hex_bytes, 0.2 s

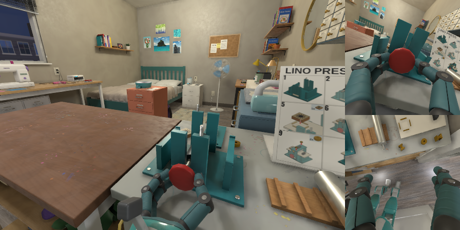R 290 60 -20, 19 94 28, 83 0 -56, 126, tips 0 -75 146, 12 74 147, -12 74 147. L 19 213 231, 36 -9 93, 87 -32 -37, 48, tips 0 33 145, 12 -33 146, -12 -33 146. Base. Head 46 19. Camera 267, 0 32 95, 100 0 0

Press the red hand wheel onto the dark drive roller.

8008008008008008000008008008008008008008008008007F87FD852800800800BC1800800800800800800800800800800800800800800
